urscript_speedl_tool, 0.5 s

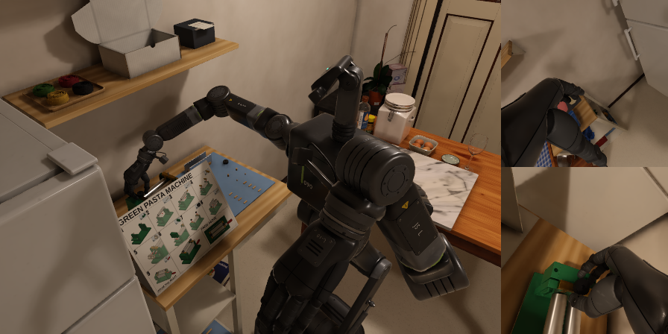R -451 947 1075, -1 100 1, -73 0 -68, 26, tips 20 25 124, 23 68 126, 1 65 125, -10 41 62, -22 41 56. L 57 468 295, 0 100 0, 77 0 63, 96, tips 15 12 123, 21 -106 124, 4 -106 125, -13 -107 122, -28 -104 102. Base. Camera 1090, -1 61 79, 100 2 0

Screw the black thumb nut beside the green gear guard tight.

speedl(in_tool([0.000, 0.000, 0.000, 0.00, 0.00, 0.00]), a=5) # right
rq_move(234) # right
set_thumb([-0.010, 0.028, -0.004]) # right
set_index([0.002, -0.026, -0.001]) # right
set_middle([0.013, -0.012, -0.002]) # right
set_ring([0.000, 0.000, 0.000]) # right
set_little([0.000, 0.000, 0.000]) # right
speedl(in_tool([0.000, 0.000, 0.000, 0.00, 0.00, 0.00]), a=5) # left
rq_move(0) # left
set_thumb([0.000, 0.000, 0.000]) # left
set_index([0.000, 0.000, 0.000]) # left
set_middle([0.000, 0.000, 0.000]) # left
set_ring([0.000, 0.000, 0.000]) # left
set_little([0.000, 0.000, 0.000]) # left
set_base([0.000, 0.000, 0.000])
